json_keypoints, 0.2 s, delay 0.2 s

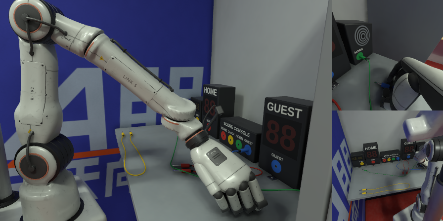R 459 -371 3, 42 -9 -90, -22 -98 -1, 10, tips 25 44 155, 25 89 157, 9 62 105, -14 57 94, -30 55 85. Base. Camera -2 -652 363, 58 79 -22, 80 -59 0
{"arm": {"points": [408.0, -361.1, 111.5, 462.3, -356.6, 3.5, 455.7, -386.3, 3.2], "thumb": [24.7, 43.8, 154.6], "index": [24.9, 89.3, 157.1], "middle": [8.9, 61.7, 105.3], "ring": [-13.9, 57.0, 93.6], "little": [-30.3, 55.2, 84.8]}, "base": [0.0, 0.0, 0.000]}

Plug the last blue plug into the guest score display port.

{"arm": {"points": [408.3, -360.4, 105.9, 461.7, -361.1, -2.0, 457.2, -380.9, -2.2], "thumb": [24.7, 49.4, 154.6], "index": [25.8, 79.0, 157.2], "middle": [8.8, 61.9, 105.6], "ring": [-13.7, 56.4, 92.8], "little": [-30.0, 55.2, 85.0]}, "base": [-0.1, 0.0, 0.000]}
